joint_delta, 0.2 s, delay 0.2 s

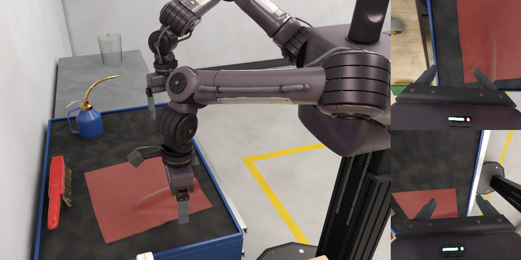R joints 137 39 -132 100 -69 38 48, 498 -213 129, -2 13 -99, -99 -13 1, 98. L joints 122 18 -125 81 -70 33 147, 560 117 83, 1 -1 -100, -7 -100 1, 94. Torso joints 739. Camera 687 683 648, -24 -81 -54, -96 29 -1

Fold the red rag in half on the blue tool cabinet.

R488490508509508481521483 L516529507570537474396478
